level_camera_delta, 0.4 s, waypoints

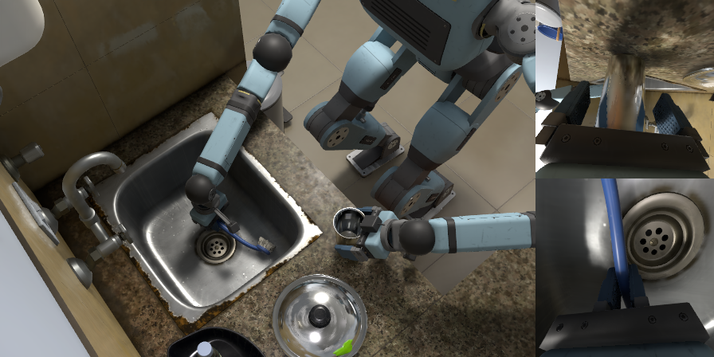R -215 1450 691, 9 99 -5, -56 1 -83, 15. L 132 1230 552, -69 63 35, -48 -4 -88, 94. Camera 2151, -4 87 49, 100 5 0

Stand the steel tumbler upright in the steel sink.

R499501500501500501536 L500500500500500500500
